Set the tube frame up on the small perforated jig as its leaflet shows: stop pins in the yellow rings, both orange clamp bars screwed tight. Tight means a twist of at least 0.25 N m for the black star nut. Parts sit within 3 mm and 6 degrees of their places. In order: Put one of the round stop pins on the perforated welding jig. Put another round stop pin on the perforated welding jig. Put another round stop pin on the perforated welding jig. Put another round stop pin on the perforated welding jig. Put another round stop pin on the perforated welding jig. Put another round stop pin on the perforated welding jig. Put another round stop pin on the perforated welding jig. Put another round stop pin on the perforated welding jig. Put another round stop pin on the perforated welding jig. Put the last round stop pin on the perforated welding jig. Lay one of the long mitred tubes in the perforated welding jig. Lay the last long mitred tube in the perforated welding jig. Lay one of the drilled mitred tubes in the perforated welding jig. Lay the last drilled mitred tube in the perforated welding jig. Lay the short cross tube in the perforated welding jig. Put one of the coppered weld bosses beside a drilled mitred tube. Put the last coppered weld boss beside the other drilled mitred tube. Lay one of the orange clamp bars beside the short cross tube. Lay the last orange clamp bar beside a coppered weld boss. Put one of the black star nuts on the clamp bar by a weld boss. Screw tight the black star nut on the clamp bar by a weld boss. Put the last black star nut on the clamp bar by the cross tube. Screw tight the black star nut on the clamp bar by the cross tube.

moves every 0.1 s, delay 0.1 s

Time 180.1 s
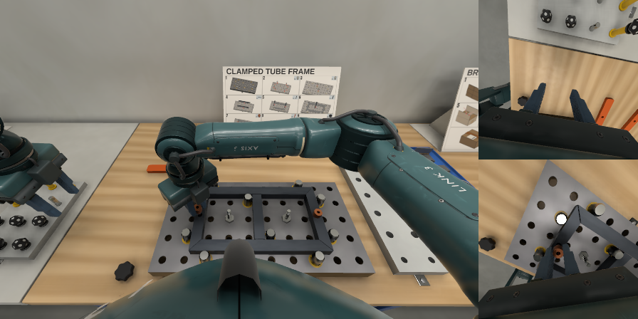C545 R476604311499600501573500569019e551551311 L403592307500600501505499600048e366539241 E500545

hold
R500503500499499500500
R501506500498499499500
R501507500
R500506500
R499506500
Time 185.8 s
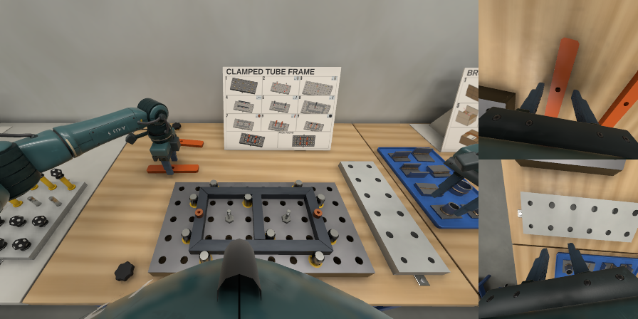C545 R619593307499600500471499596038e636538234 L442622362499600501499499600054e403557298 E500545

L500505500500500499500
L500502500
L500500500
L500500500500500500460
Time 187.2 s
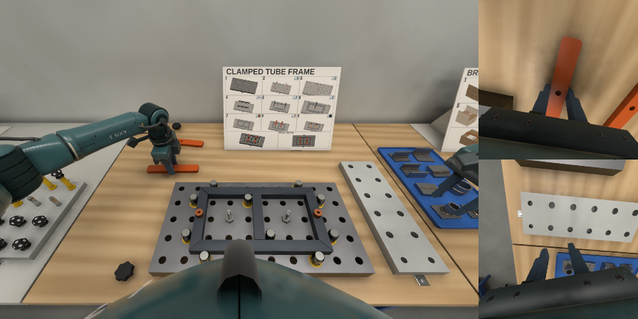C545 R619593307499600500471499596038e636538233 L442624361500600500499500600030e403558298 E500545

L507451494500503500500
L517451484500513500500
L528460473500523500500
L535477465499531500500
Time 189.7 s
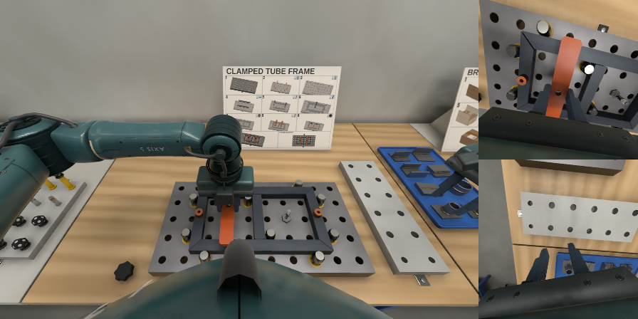C545 R619592307499600500471499596038e636538234 L494603310500600499600500499030e419551307 E500545

L501501499
L500502499
L500504499
L500506500
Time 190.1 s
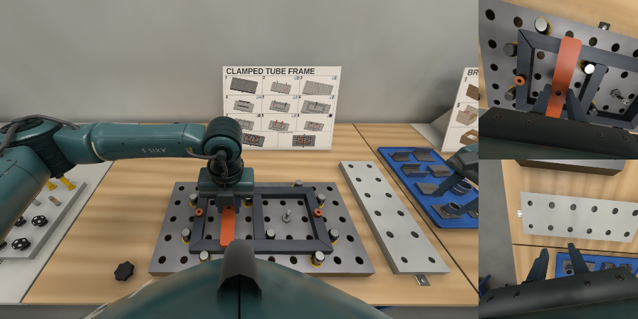C545 R619592307499600500471499596038e636538234 L494605309501600498600499499030e419552307 E500545

L500508500
L500509500
L500509500
L500505500
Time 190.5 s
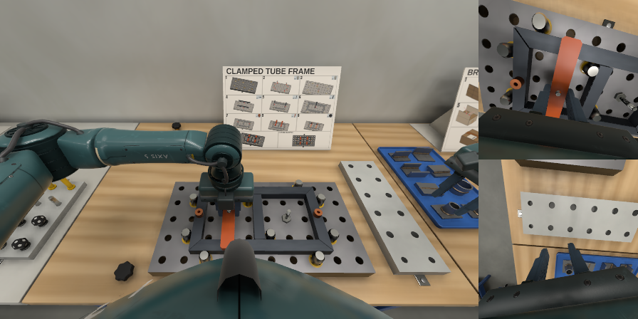C545 R619592307499600500471499596038e636538234 L494609309500600498600500499030e419554307 E500545

hold
hold
L500502499500500500524
hold
hold
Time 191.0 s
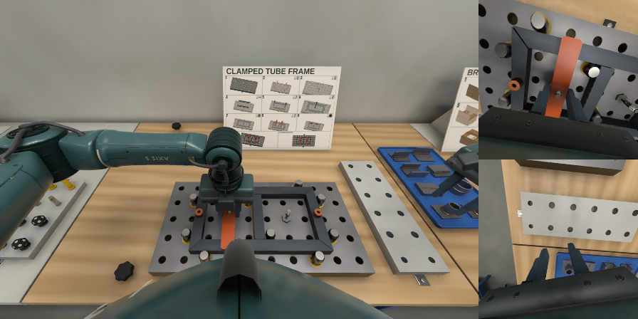C545 R619592307499600500471499596038e636538234 L494610309500600499600500499036e419554307 E500545

hold
hold
hold
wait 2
L500492501
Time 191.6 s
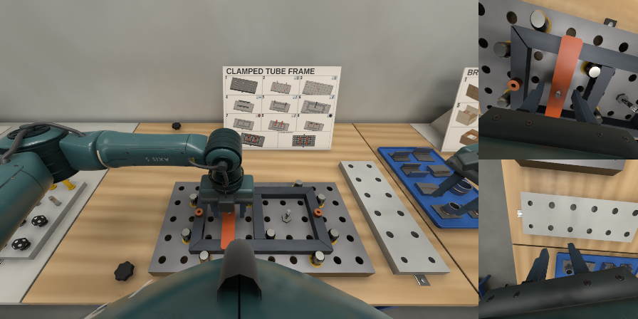C545 R619592307499600500471499596038e636538234 L495610309500600499600500499054e419555307 E500545

L500483501
L500475500
L500472500
L500476500
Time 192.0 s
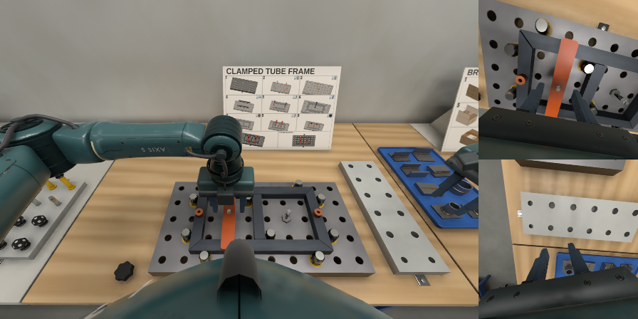C545 R619592307499600500471499596038e636538234 L494602309500600499600500499054e419552307 E500545

L500484499
L500492499
L500497500
hold
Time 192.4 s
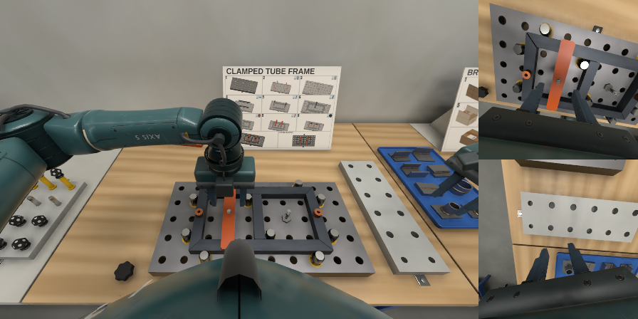C545 R619592307499600500471499596038e636538234 L494596309500600499600500499054e419548308 E500545

hold
B500500499
B499501492
B499501478
B498501461
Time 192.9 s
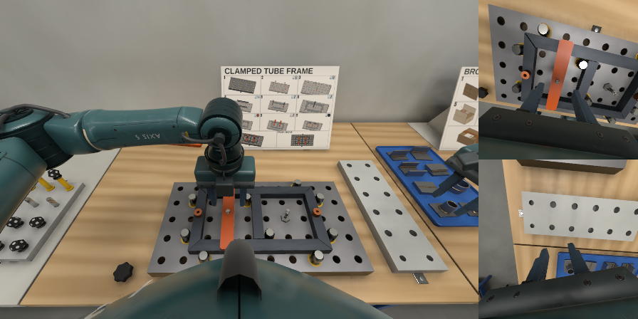C545 R619592307499600500471499596038e636538235 L494596309500600499600500499054e419548307 E500545

B498502447
B498502437
B498502431
B497502429
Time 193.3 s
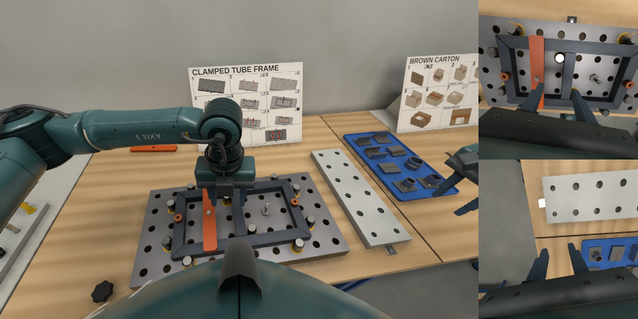C545 R619592307499600500471499596038e635538237 L494596309500600499600500499054e417548306 E500545

B497503432
B497503438
B498502448
B499501461
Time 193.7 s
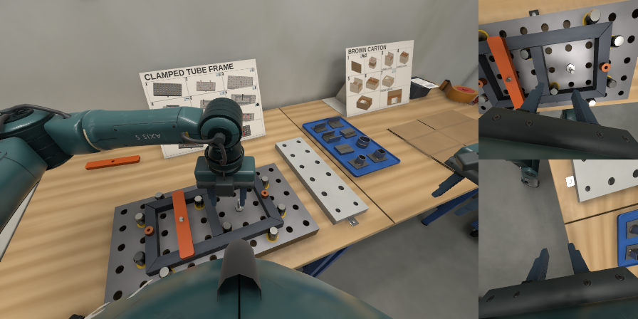C545 R619592307499600500471499596038e635538236 L494596309500600499600500499054e418548306 E500545

B499501477
hold
hold
hold
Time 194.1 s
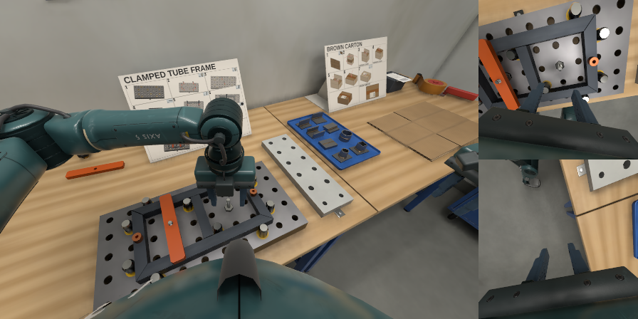C545 R619592307499600500471499596038e636538233 L494596309500600499600500499054e419548308 E500545

hold
hold
hold
E505500
E526500
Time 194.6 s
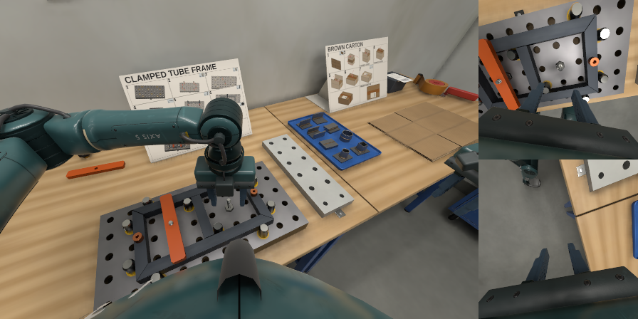C545 R619592307499600500471499596038e636538234 L494596309500600499600500499054e419548308 E500545

E555500
E580500
E587500
E571500
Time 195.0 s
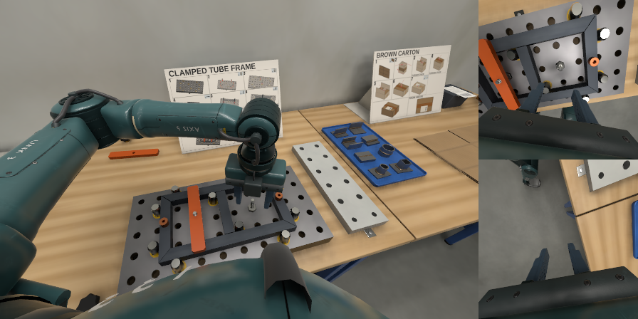C545 R633592278499600501493499600038e633538203 L513596309500600499597500477054e439548324 E513545

hold
hold
hold
hold
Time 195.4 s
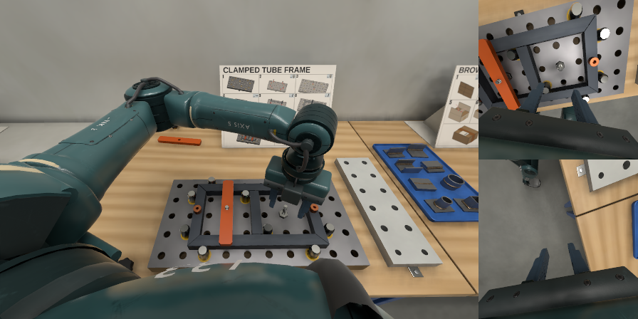C545 R640592252499600501512499599038e625538178 L528596305500600499591500458054e458548334 E524545

hold
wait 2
L494500506500498500500
L487501514500496500500
L477502526500492500500
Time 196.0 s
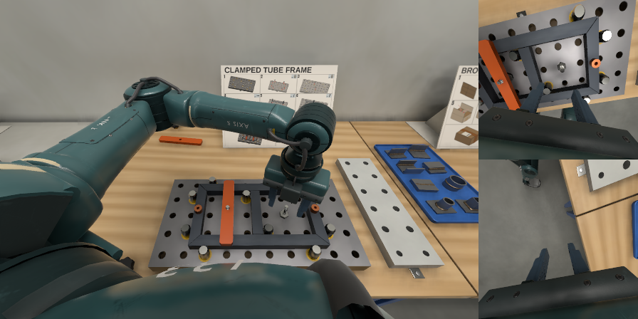C545 R640592251499600501513499599038e625538178 L526596307500600499591500460054e458548335 E524545

L469502534500487500500
L463502541500482500500
L461503544500479500500
L460503545501476500500
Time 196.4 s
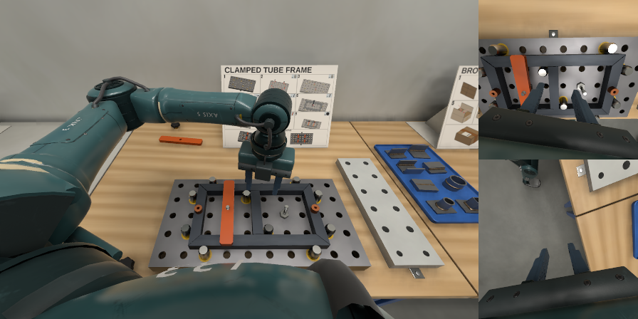C545 R640592251499600501513499599038e625538177 L515597319500600499597499476054e441548334 E524545

L459503545501474500500
L458503545500472500500
L458503546500471500500
L459503545501470500500
